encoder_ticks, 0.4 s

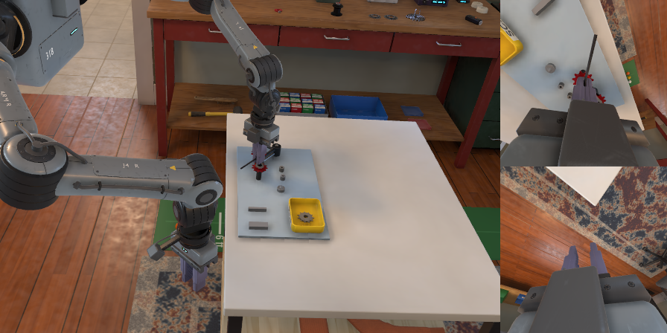R joints 69 53 -89 88 -74 -12 70, 480 -343 111, 0 0 -100, 81 -59 0, 25. L joints 85 18 -119 67 -60 7 21, 564 168 94, 0 0 -100, -85 52 0, 3. Torso joints 525. Base. Camera 642 -1099 984, -6 81 -59, 99 13 7
2837,2647,1033,3054,1209,1912,2844,25,3018,2255,692,2815,1368,2127,2284,3,525,0,0,2048

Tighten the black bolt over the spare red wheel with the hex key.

2837,2648,1033,3054,1209,1912,2844,25,3079,2239,568,2863,1461,2188,1742,0,525,0,0,2048
